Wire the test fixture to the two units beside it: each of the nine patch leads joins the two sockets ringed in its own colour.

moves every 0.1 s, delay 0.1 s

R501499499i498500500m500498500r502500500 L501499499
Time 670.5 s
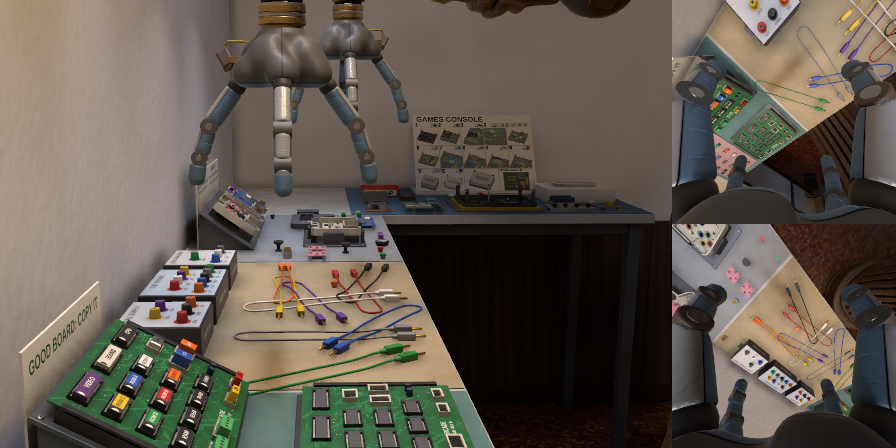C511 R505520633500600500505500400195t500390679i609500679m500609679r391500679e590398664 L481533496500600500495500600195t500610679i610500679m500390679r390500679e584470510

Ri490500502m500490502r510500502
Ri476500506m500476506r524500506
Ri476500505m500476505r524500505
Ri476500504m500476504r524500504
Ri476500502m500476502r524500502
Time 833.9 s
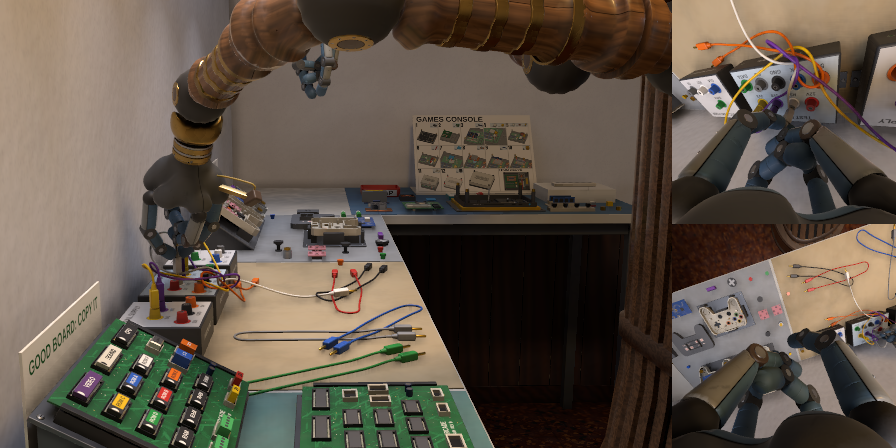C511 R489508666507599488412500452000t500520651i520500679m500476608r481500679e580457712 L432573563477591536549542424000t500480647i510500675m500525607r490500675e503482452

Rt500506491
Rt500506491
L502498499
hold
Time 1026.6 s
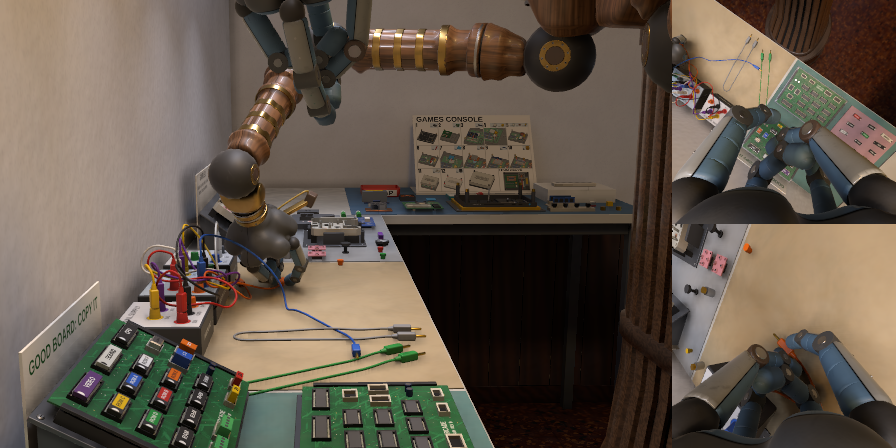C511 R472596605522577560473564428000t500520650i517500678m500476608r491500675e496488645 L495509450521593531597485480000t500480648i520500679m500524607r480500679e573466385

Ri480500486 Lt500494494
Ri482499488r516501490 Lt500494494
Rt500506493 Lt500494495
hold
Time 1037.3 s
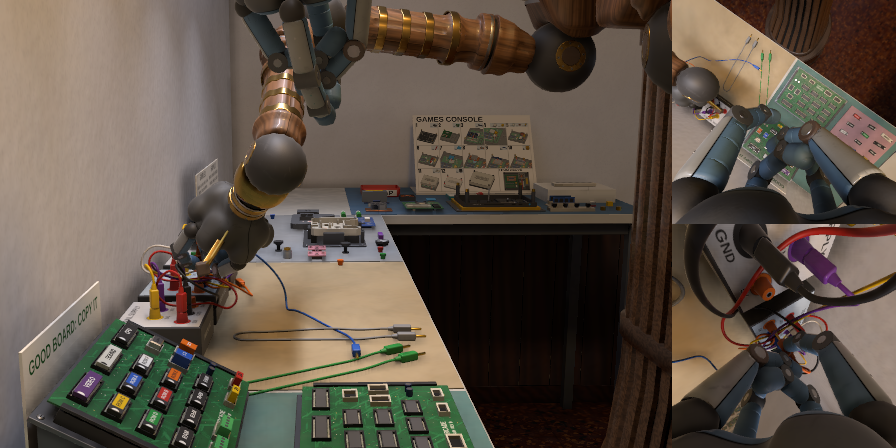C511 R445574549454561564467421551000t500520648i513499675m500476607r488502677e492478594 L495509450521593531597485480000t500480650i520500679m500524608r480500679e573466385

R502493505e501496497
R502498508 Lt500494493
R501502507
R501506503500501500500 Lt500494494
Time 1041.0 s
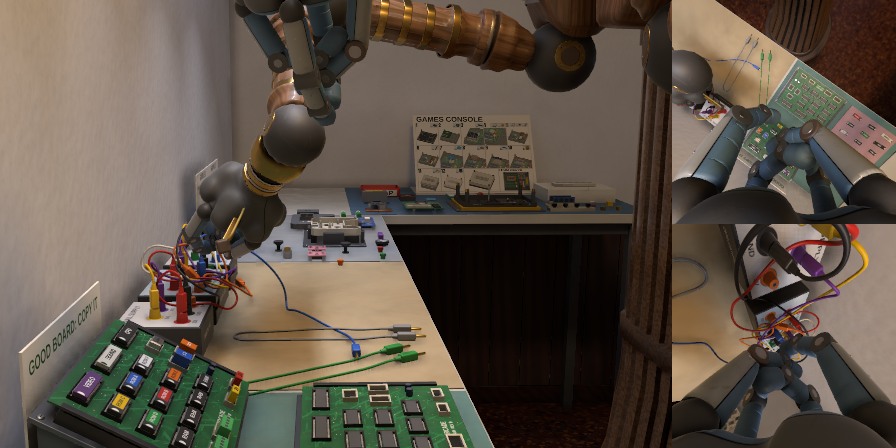C511 R450566545450566556457425550000t500520648i508498671m500476607r494503673e492470598 L495509450521593531597485480000t500480649i520500679m500524607r480500679e573466385

R504485507493485492500t500506494
R501488508494484491500t500506495 Lt500494491
R499489508495484491500e506487539
R498491509495485491500e506492538
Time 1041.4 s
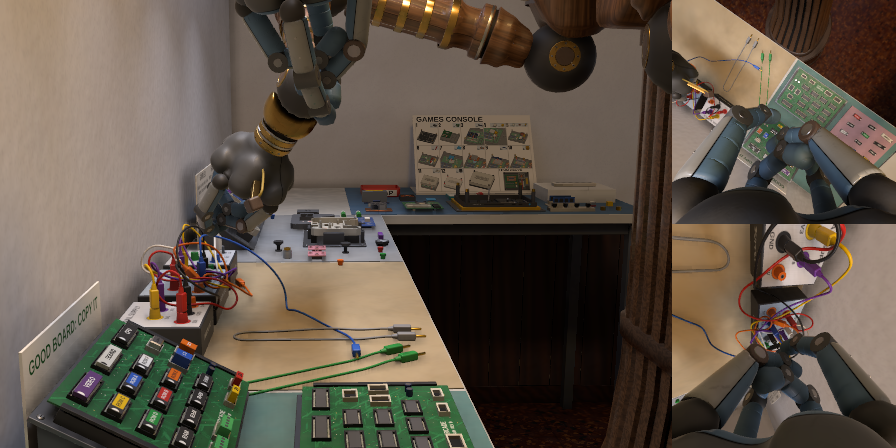C511 R451559546449579534434439544000t500520650i508498671m500476607r494503673e495460619 L495509451521593531597485480000t500480649i520500679m500524608r480500679e573466385

R498492510495484491500e504509544 Lt500494493
R497494511496484491500t500506492e503517545
R495495512497484492500t500506491e506510538 Lt500494494
R495495511497484492500e508503533 Lt500494494
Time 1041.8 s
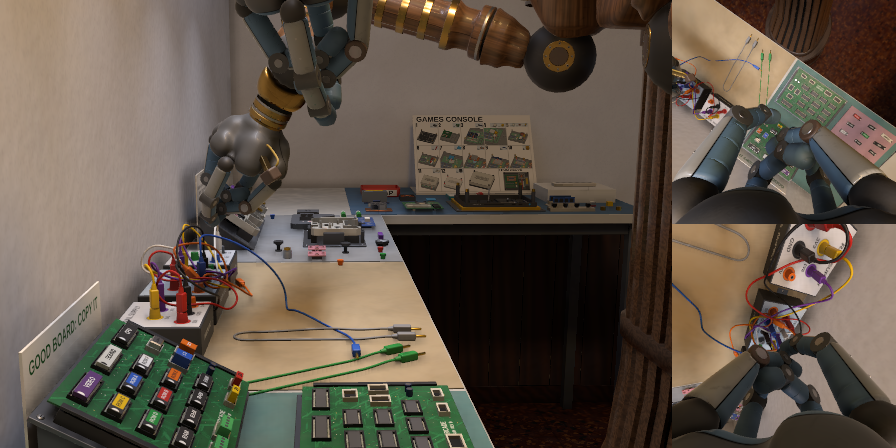C511 R450557549454587516418451529000t500520649i508498671m500476607r494503673e498462638 L495509451521593531597485480000t500480649i520500679m500524607r480500679e573466385

R495494510498484491500 Lt500494495
R495494511498484491500t500506494
R495496511499484491500
R494497512500484491500t500506495 Lt500494491
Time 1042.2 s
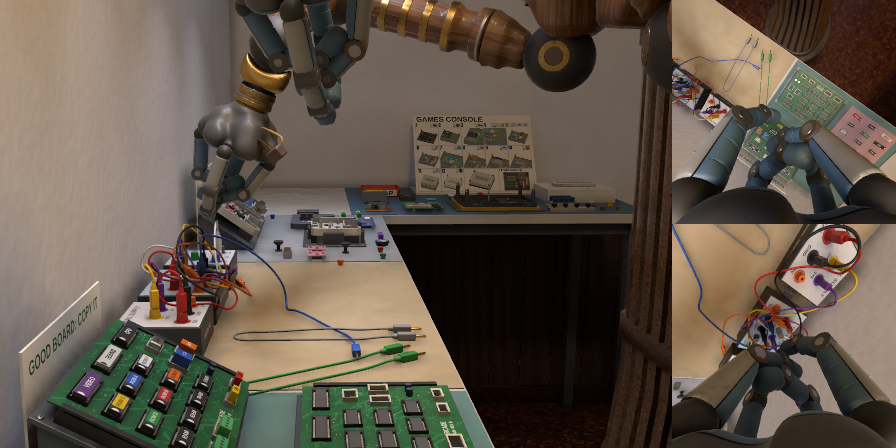C511 R448555553463593504407463508000t500520649i508498671m500476607r494503673e501464649 L495509450521593531597485480000t500480651i520500679m500524608r480500679e573466385

R494497510500484492500t500506495e503508513
R494497510500484492500e502507509 Lt500494491
R495497509500487493500t500506493
R496498507501490495500t500506491 Lt500494493
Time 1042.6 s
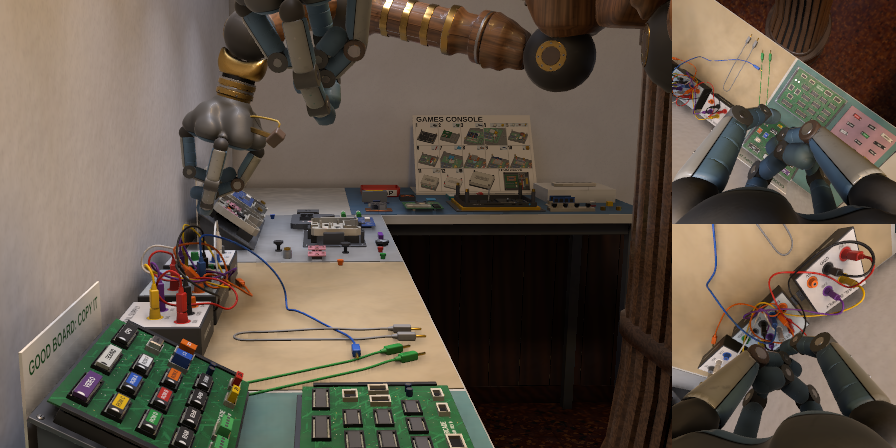C511 R445554557476597496404476485000t500520651i508498671m500477607r494503673e503467655 L495509450521593531597485480000t500480648i520500679m500524607r480500679e573466385

R498499504501494497500t500506491 Lt500494494
R501499502 Lt500494494
R501499502 Lt500494495
hold
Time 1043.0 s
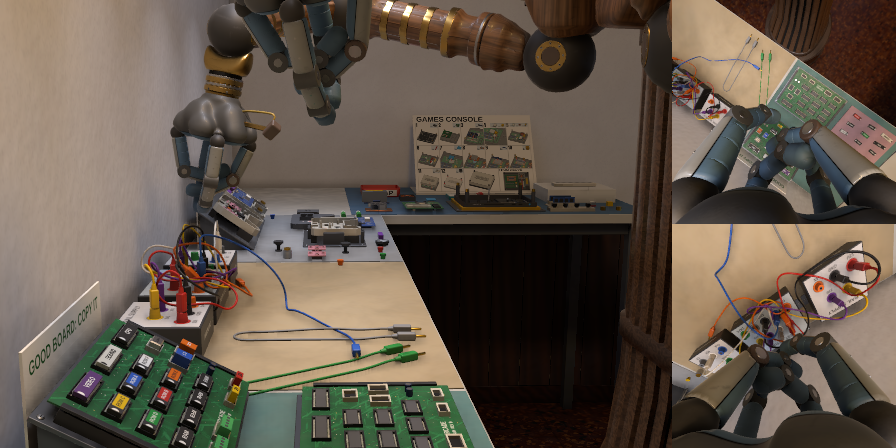C511 R444554558480598495405480477000t500520648i508498671m500476607r494503673e503468655 L495509450521593531597485480000t500480650i520500679m500525607r480500679e573466385

Rt500506494
Rt500506495 Lt500494491
Ri509502506r490497505
Rt500506494i512502507r486497505
Ri512502507r487497505 Lt500494493
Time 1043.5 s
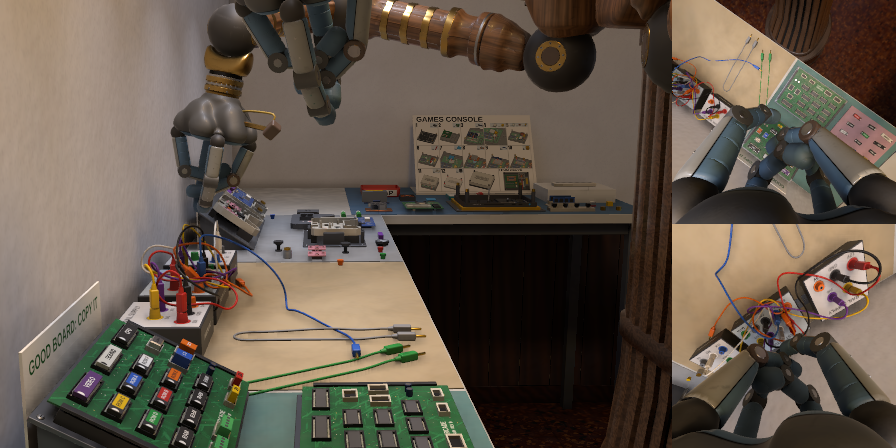C511 R444554558480598496405479478000t500520651i510499673m500476607r491502675e503468655 L495509450521593531597485480000t500480648i520500679m500524607r480500679e573466385

Rt500506492
Rt500506491 Lt500494494
Lt500494494
Lt500494495
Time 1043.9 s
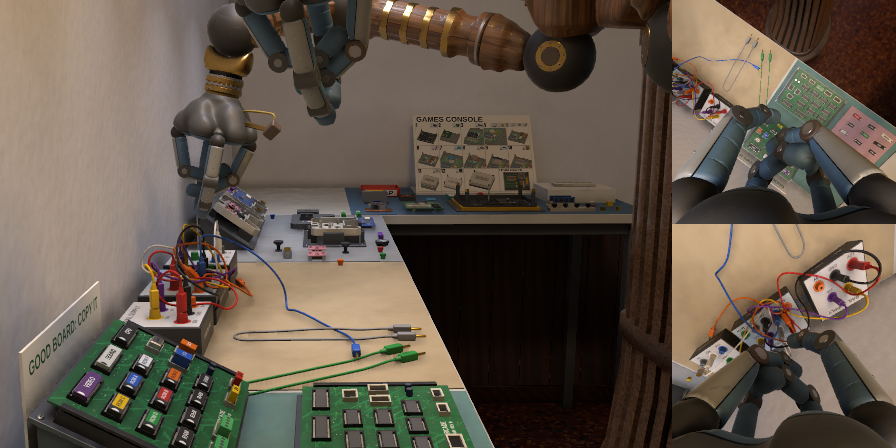C511 R444554558480598496405479478000t500520648i520500679m500476607r481500679e503468655 L495509450521593531597485480000t500480650i520500679m500524607r480500679e573466385

hold
Rt500506494
Rt500506494 Lt500494491
Rt500506495
Lt500494491
Rt500506494
